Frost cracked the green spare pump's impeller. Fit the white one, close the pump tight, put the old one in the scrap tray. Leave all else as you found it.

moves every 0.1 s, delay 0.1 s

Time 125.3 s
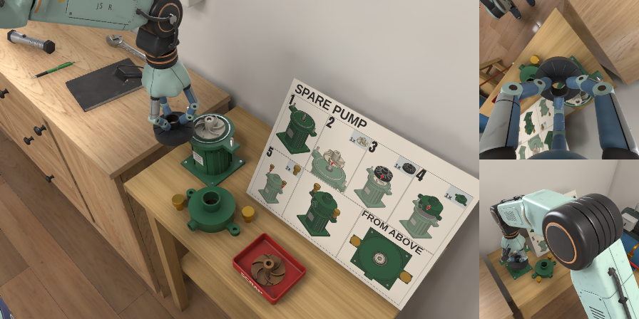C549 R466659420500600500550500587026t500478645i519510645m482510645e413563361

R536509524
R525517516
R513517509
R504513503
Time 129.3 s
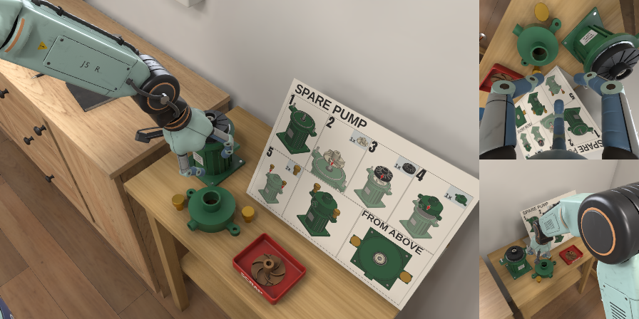C549 R483671397529593521545467583054t500464647i531518646m470517646e412556346

R501537493490500513500t500499500i501500500m499501500
R501531498489500515500
R501521500490500514500
R501512501493500511500
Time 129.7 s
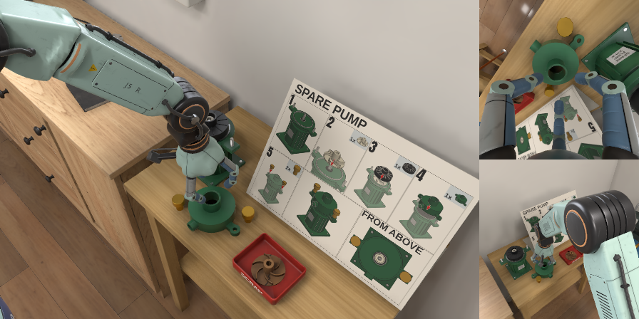C549 R483687393510599507549489587057t500463647i532518647m468518647e424567353

R500505500496500506500
hold
hold
R500505501t500501500i499500500m501499500
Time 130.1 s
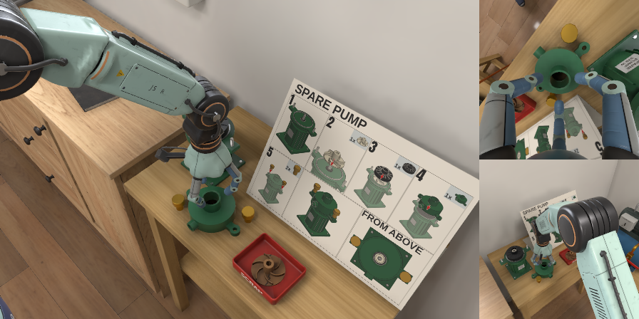C549 R483690392500600500549500587057t500463647i532518647m468518647e428572356

R500510501t500505499i494497499m506497499
R500515500t500501500i499500500m501500500
R499516500t500507499i491495498m508495498
R500514500t500504500i497498500m503498500
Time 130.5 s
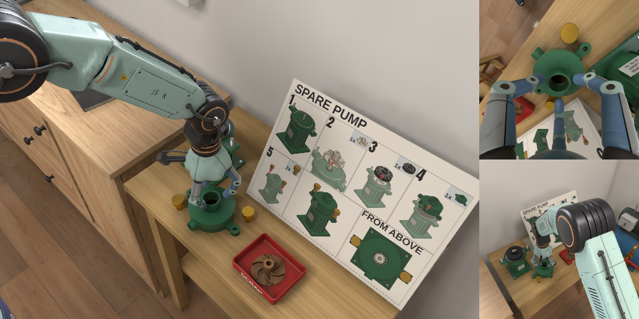C549 R483694393500600500549500587051t500466646i529517646m471517646e429574357

R500510500t500504501i497498501m503498501
Rt500503501i498499501m502499501
Rt500504500i497498500m503498500
R500500500t500508497i490494496m510494496
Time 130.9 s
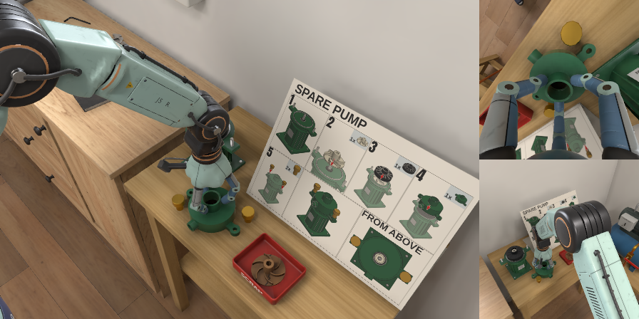C549 R483698393500600500549500587042t500471647i525515647m475515647e431577358

Rt500517493i479488490m521488490
Rt500525488i470483482m530483482
Rt500525488i470483482
R500499500i471483482
R500494500t500523489i472483483
R500487500m528484483
